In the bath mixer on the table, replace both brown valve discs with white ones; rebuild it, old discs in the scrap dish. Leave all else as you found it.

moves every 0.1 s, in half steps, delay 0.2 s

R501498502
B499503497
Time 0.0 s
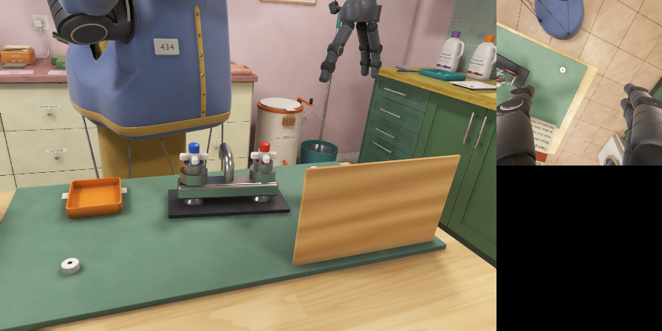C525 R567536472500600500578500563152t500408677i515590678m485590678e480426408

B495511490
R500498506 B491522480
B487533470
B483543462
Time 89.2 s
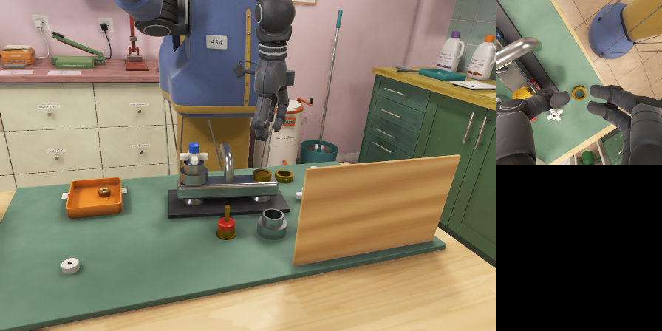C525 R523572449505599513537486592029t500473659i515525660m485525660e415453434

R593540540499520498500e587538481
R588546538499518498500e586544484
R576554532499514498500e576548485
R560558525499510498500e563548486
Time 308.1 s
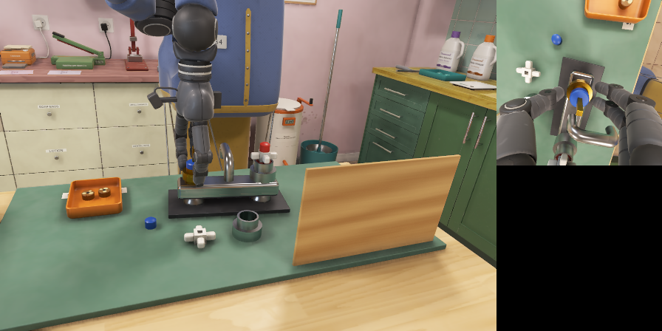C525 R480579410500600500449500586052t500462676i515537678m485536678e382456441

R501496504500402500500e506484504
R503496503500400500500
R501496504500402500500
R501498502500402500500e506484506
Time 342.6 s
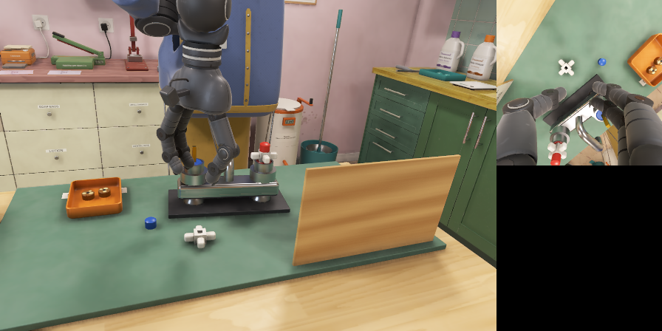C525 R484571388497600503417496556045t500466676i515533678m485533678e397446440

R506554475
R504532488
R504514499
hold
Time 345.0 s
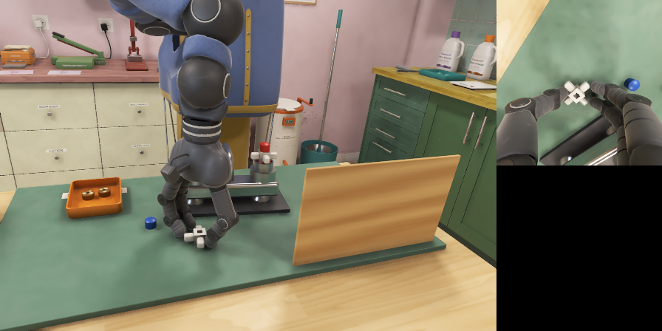C525 R485595379497600502417497555038t500469676i515529678m485529678e402466431

Rt500511497i500493498m500492498
Rt500522492i500483495m500483495
R501496502t500530487i500476492m500476492
R501482502t500528488
R502466506t500529488i500476492m500476492
R500442517
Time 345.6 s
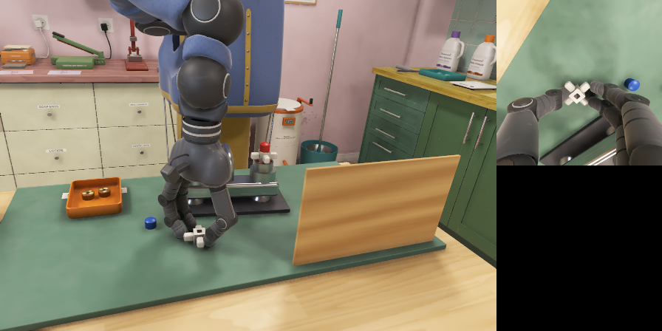C525 R485594379497600502417497555032t500473676i515528677m485528678e402466431

R495420534t500524491i500480494m500480494
R490406548500498500500t500521492i500482495m500482494
R488404560e469446532
R488406566t500525490i500480493m500479493
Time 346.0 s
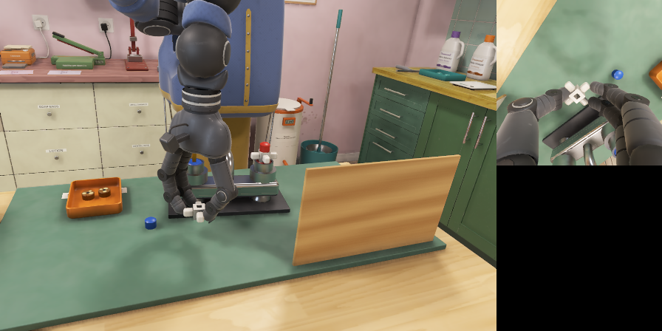C525 R484579385498600501416497555033t500472676i515528678m485528678e396457435

R487408571501498502500t500527489i500477492m500477492
R485418576t500529488i500476492m500476492
R487430575503498501500e467462533
R489458564e479460531
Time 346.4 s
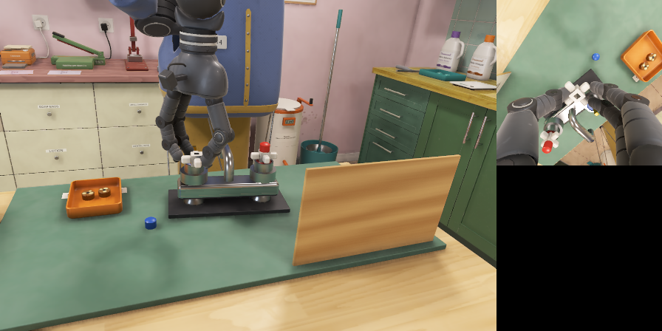C525 R481562398497600501416497554032t500473676i515528678m485528678e390448442

R491486550e490464525
R495510532e497486510
R499520515t500526490i500479493m500478493e499506496
R500516506t500521492i500482494m500482494
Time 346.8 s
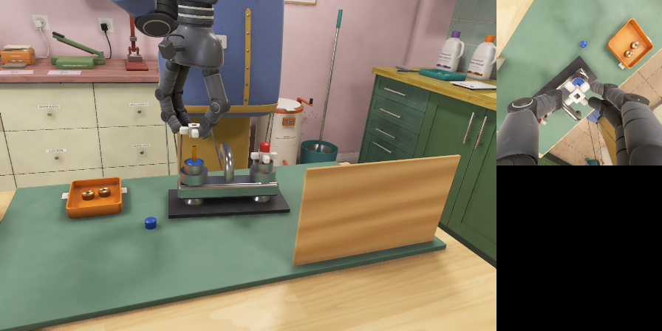C525 R479556410497600501415497553032t500473676i515527678m485527678e384439449

R501504504t500520493i500483495m500483495
hold
hold
hold
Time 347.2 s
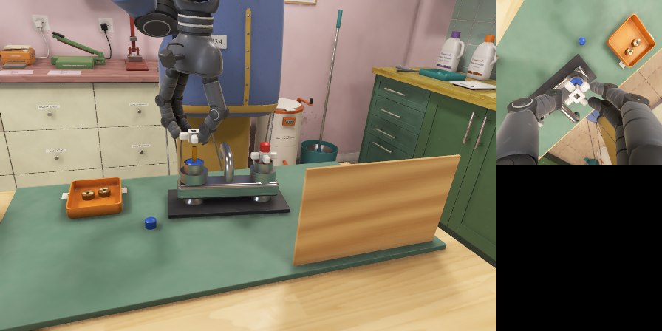C525 R479559411497600502415496553033t500472676i515528678m485528678e384440449

hold
hold
R503500501
R503504501
R503506501
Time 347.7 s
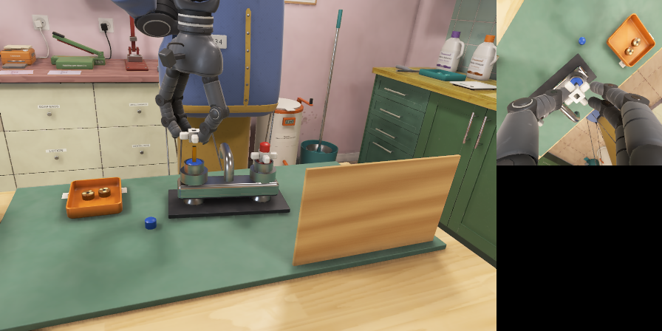C525 R479559411497600502415496553033t500472676i515527678m485528678e385440448

R501508502
R501508504
R501508504
R503508503
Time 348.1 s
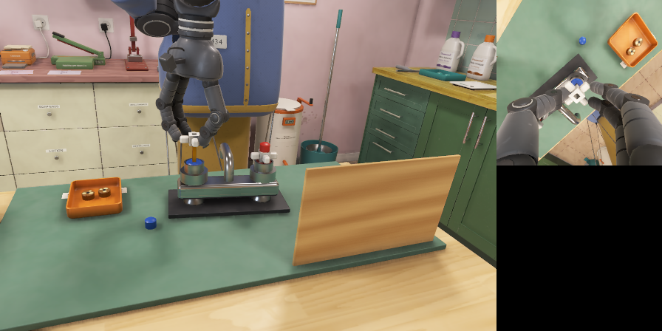C525 R479561411497600502415496553033t500472676i515527678m485528678e385441448

R501510504
R501510504
R501510502t500523492i500481494m500481494
R501512502t500526490i500478493m500478493
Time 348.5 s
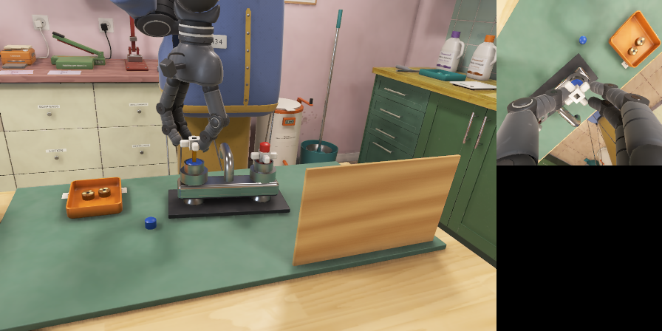C525 R479563411497600502415497553033t500472676i515528678m485528678e385442447

R501514502t500529488i500476491m500476491
R501516504
R501518504
R501518504500498500500
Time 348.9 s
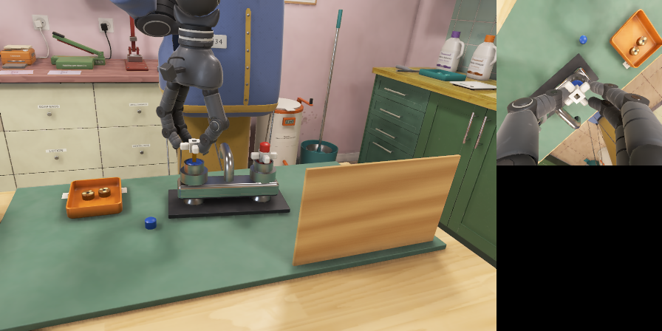C525 R479565411497600502415497553032t500473676i515527677m485527677e385443446

R501518502
R501518504
R501520504
R501520504
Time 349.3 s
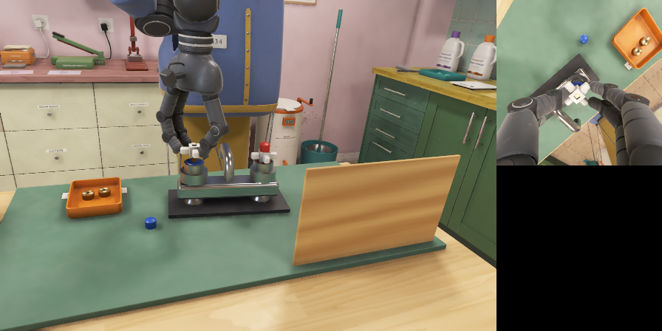C525 R479567410497600502415497553032t500473676i515527677m485527677e385444445

R501518504
R501518504
R501518504
R501518504
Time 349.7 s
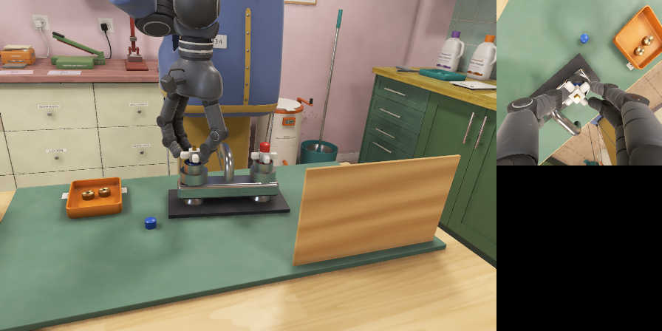C525 R479569411497600502415497553032t500473676i515527677m485527677e385446444

R501516504t500529488i500477493m500477493e501508496
Re503506497
R499516504
hold
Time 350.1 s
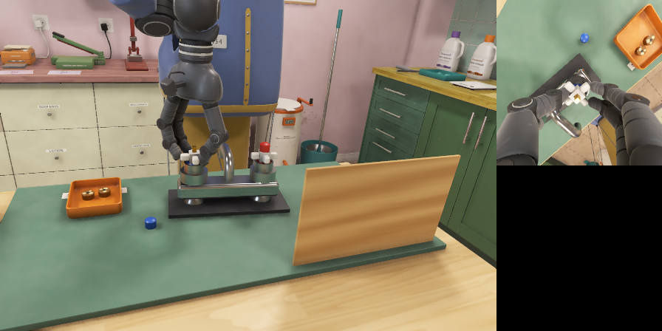C525 R479570411497600502415497553032t500473676i515527677m485527677e386446444

hold
Rt500524491i500481494m500481494
Rt500516495i500487497m500487497
Rt500506498i500495499m500495499
Rt500499500i500501500m500501500
Rt500498500i500502500m500502500
Rt500497500i500503500m500503500
R501508504
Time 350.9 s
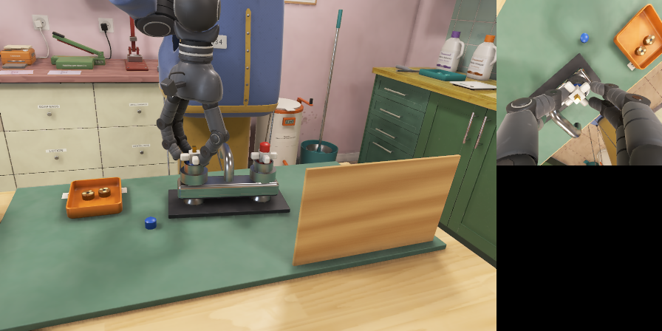C525 R479571411497600502415497553035t500471675i515529677m485529677e386446444

R499500504i500501500m500501500
R499488504t500498501
R501472504
R501448504
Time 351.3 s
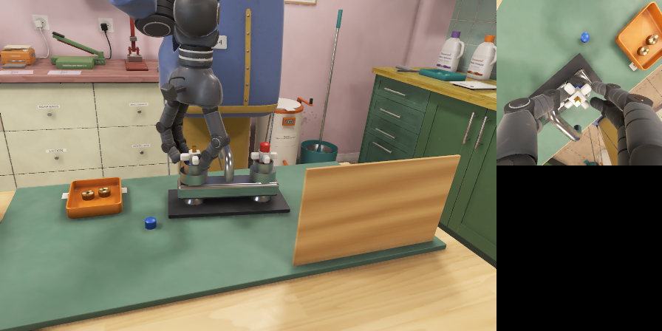C525 R479572410497600502415497553039t500470675i515531677m485531677e385447444

R501430502t500502501i500498501m500498501
R497434499t500503501i500491501m500492501
R495452491t500504501i500496501m500497501e498478513
R485484476t500505500i500496500m500495500
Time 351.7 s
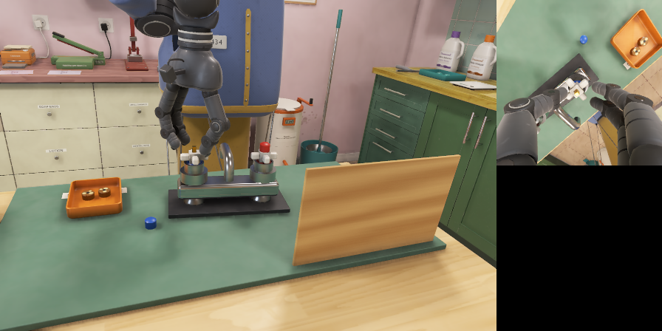C525 R479563411497600502415497553040t500469676i515531677m485531677e384442447

R473512461500502500500t500502500i500499500m500499500
R463542450t500503499i500497499m500497499
R460560444498504501500t500503500i500497500m500497500
R461574446t500503500i500499500m500498500e492546477
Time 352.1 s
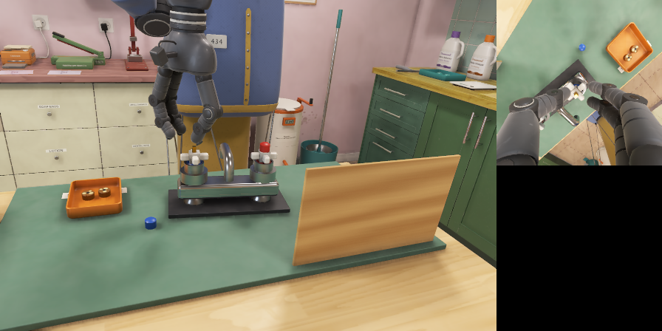C525 R474560404498600502415497553029t500473677i515525678m485525678e382443448

R465580451498502501500t500505498i500497499m500497499e492548477
R470576460497502499500t500500501i500499500m500499500e492550477
R478572468497502499500t500499501e486564473
R485556482t500498501m500501501e482568475
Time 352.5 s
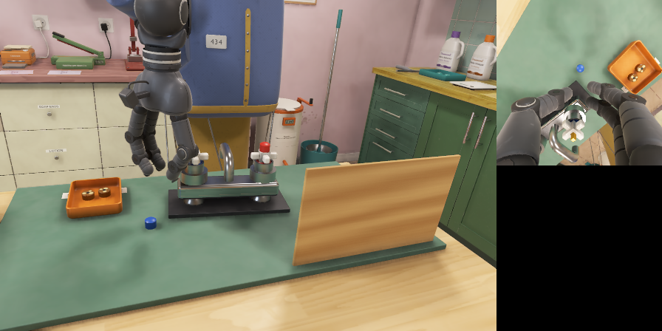C525 R466576392497600502416497555022t500478676i515522677m485522677e380452443

R494536494e488550483
R500514500e495522493
Re501510496
hold
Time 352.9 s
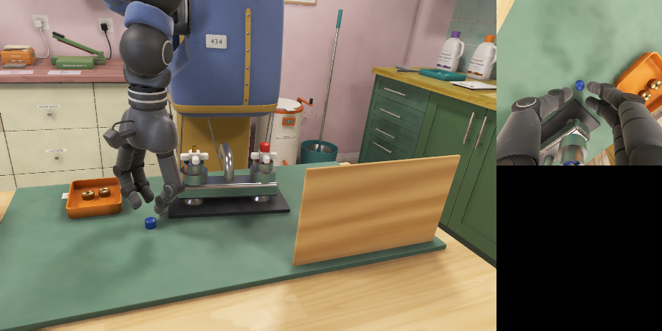C525 R463587388498600502417497555024t500476677i515522678m485523678e378461440

hold
hold
hold
hold
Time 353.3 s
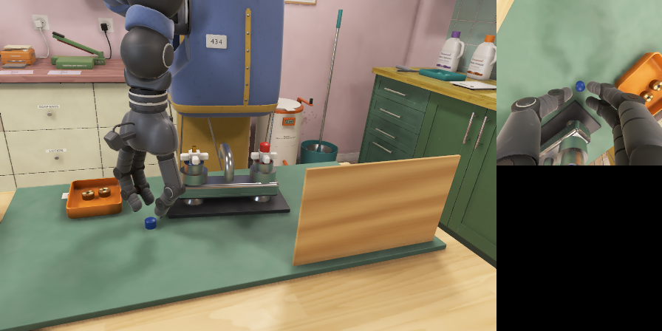C525 R463587388498600501417497555024t500476677i515522678m485523678e378461440

R501504502
R501514502
R500524500
R500528500
R501524502
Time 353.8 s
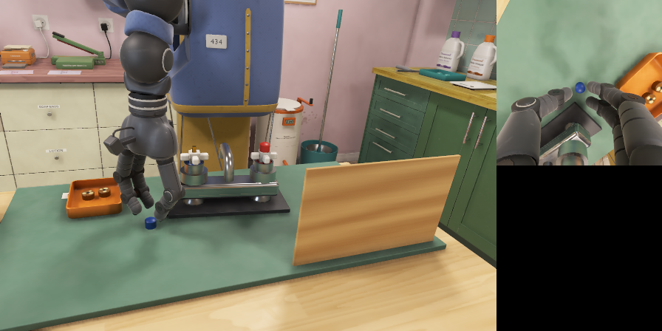C525 R463590388498600501417497555024t500476677i515522678m485523678e378463439

R501518504
hold
R501500504
Rt500504500i500497500m500495500
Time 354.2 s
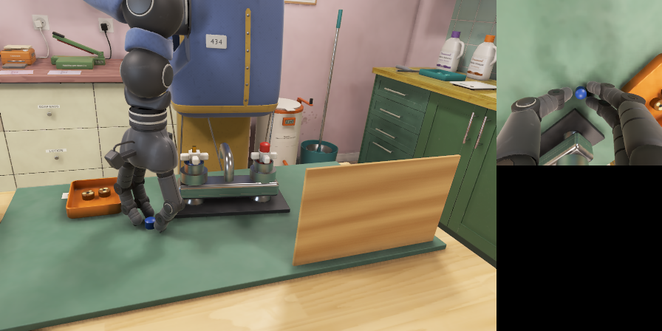C525 R463595388498600501417497555024t500476677i515522678m485523678e378466438

Rt500505500i500496500
Rt500505500i500496500m500494500
Rt500505500i500496500m500494500
Rt500505500i500496500m500494500
